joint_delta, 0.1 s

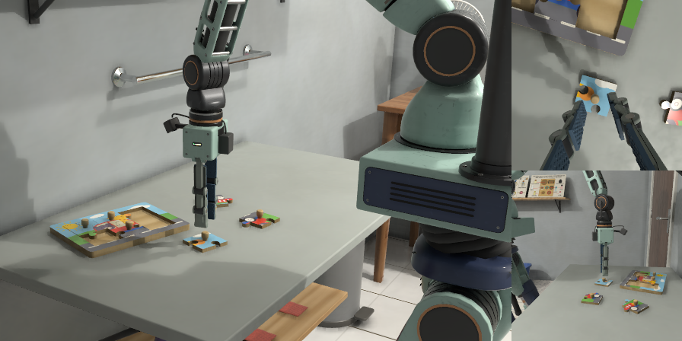R joints -11 47 -13 111 22 24 -34, 481 2 816, 0 -1 -100, 27 -96 1, 36. Torso joints 405. Base. Camera -263 1051 1303, 49 -82 -30, -85 -52 3

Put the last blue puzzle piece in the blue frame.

R503515507496503489500500
